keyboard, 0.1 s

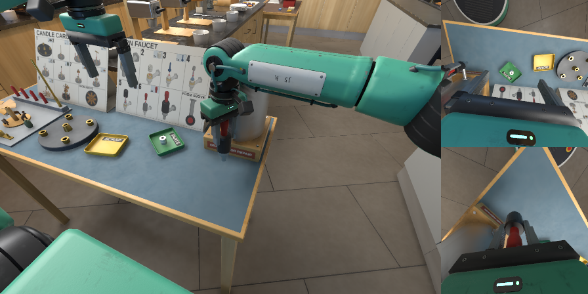R 9 365 427, 0 100 0, -79 0 -61, 39. L -250 202 452, 0 100 0, -92 0 40, 110. Camera 508, 0 69 73, 100 0 0

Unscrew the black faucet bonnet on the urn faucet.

R> x10
